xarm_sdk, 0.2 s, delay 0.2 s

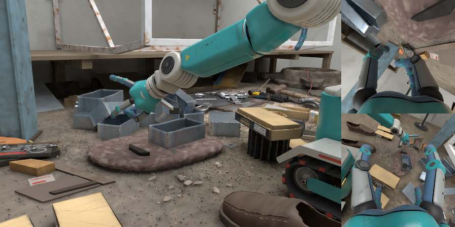R 448 -44 379, 4 89 -46, 87 -26 -42, 126, tips 0 -73 123, 72 0 123, 0 72 123, -72 0 123. L 581 429 150, 78 26 -58, -55 -17 -82, 84, tips 0 0 113, 33 0 128, 0 -98 107, -33 0 128. Camera -106 763 339, 79 -56 -25, -57 -82 2
right.set_servo_cartesian([447.7, -43.6, 379.3, -138.1, -51.4, 38.6])
right.set_gripper_position(850)
right.move_thumb(0.0, -72.5, 123.2)
right.move_index(72.4, 0.0, 123.3)
right.move_middle(0.0, 72.4, 123.3)
right.move_ring(-72.4, 0.0, 123.3)
left.set_servo_cartesian([580.6, 428.6, 149.8, -125.3, 0.4, -71.9])
left.set_gripper_position(565)
left.move_thumb(0.0, -0.2, 113.3)
left.move_index(33.5, 0.0, 127.9)
left.move_middle(0.0, -97.5, 106.9)
left.move_ring(-33.5, 0.0, 127.9)

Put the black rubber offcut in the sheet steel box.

right.set_servo_cartesian([447.5, -43.6, 379.5, -138.1, -51.4, 38.6])
left.set_servo_cartesian([580.2, 426.6, 144.9, -127.1, 0.3, -71.9])
left.set_gripper_position(419)
left.move_thumb(0.0, -22.9, 90.9)
left.move_index(25.5, 0.0, 125.2)
left.move_middle(0.0, -97.8, 106.7)
left.move_ring(-25.5, 0.0, 125.2)
